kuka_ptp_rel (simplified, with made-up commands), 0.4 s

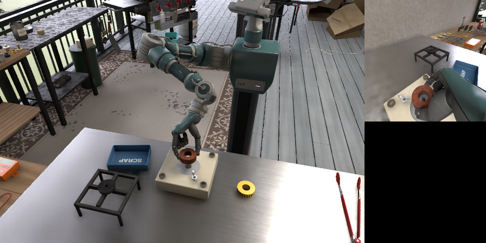R joints 118 42 -117 111 54 -74 149, 629 -114 107, 53 31 -79, 52 -85 1, 31, tips 15 16 124, 16 79 125, 7 44 64, -10 41 57, -22 41 52. Torso joints 602. Base. Camera 1265 81 736, -76 -25 -60, -29 96 -3

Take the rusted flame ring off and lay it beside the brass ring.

PTP_REL {A1 2.18, A2 -4.70, A3 3.38, A4 4.08, A5 3.47, A6 -1.73, A7 0.75}
GRIP(16.1)
SET_middle({middle_x 0.0, middle_y 0.7, middle_z -1.5})
SET_ring({ring_x -0.8, ring_y 2.7, ring_z -1.9})
SET_little({little_x -0.3, little_y 0.8, little_z -1.0})
SET_torso({t1 -1.0})
